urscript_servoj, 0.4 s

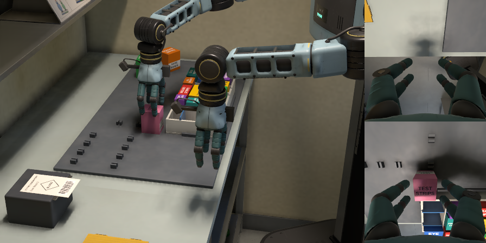R joints 77 19 -86 57 -100 83 -22, 589 -134 90, 0 0 -100, -50 -87 0, 60, tips 19 -37 131, 19 39 131, -19 38 131, -19 -40 131. L joints 89 43 -98 76 -89 82 -87, 559 260 135, 0 0 -100, -51 -86 0, 49, tips 19 33 131, 19 -32 131, -19 -32 131, -19 32 131. Torso joints 682. Base. Camera 992 1365 810, -28 -85 -45, -95 31 0
servoj([1.3482, 0.3361, -1.4999, 1.0022, -1.7482, 1.4492, -0.3837]) # right
rq_move(118) # right
set_thumb([0.019, -0.037, 0.131]) # right
set_index([0.019, 0.039, 0.131]) # right
set_middle([-0.019, 0.038, 0.131]) # right
set_ring([-0.019, -0.040, 0.131]) # right
servoj([1.5488, 0.7476, -1.7026, 1.3351, -1.5560, 1.4242, -1.5222]) # left
rq_move(144) # left
set_thumb([0.019, 0.033, 0.131]) # left
set_index([0.019, -0.032, 0.131]) # left
set_middle([-0.019, -0.032, 0.131]) # left
set_ring([-0.019, 0.032, 0.131]) # left
set_torso([0.682])
set_base([0.000, 0.000, 0.0000])

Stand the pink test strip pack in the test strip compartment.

servoj([1.3407, 0.3336, -1.5026, 0.9962, -1.7522, 1.4389, -0.3854]) # right
rq_move(126) # right
set_index([0.019, 0.036, 0.131]) # right
set_middle([-0.019, 0.037, 0.131]) # right
set_ring([-0.019, -0.036, 0.131]) # right
set_thumb([0.019, 0.032, 0.131]) # left
set_index([0.019, -0.033, 0.131]) # left
set_base([0.000, 0.000, -0.0003])
